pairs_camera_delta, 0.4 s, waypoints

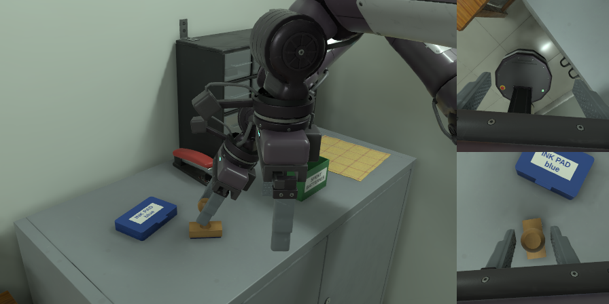R -44 107 768, -48 79 37, -2 -43 90, 46. L 58 75 525, -2 90 43, -2 -43 90, 110. Camera 482, 2 -90 -43

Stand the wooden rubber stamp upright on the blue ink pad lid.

R: position x=-1 y=+1 z=+1 rotation rx=-0.1 ry=-0.1 rz=+0.2 grip=-32 | L: position x=+0 y=+0 z=+0 rotation rx=+0.1 ry=+0.0 rz=+0.0
